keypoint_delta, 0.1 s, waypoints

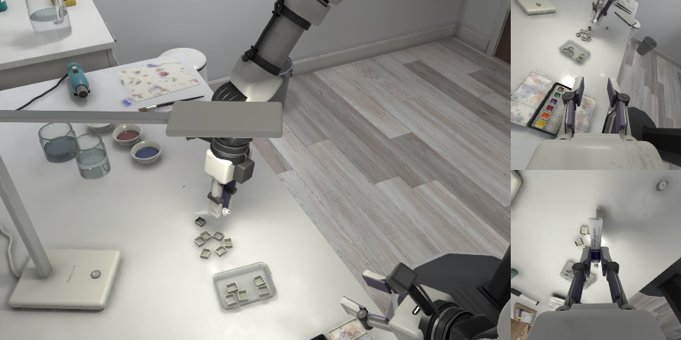R -73 636 638, -18 98 -6, 60 15 79, 16. L 149 575 397, -52 47 71, 69 -26 68, 40. Camera 1462, -1 65 76, 100 1 0

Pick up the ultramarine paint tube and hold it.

R511489500564496458564493445 L516522518481466505482468504
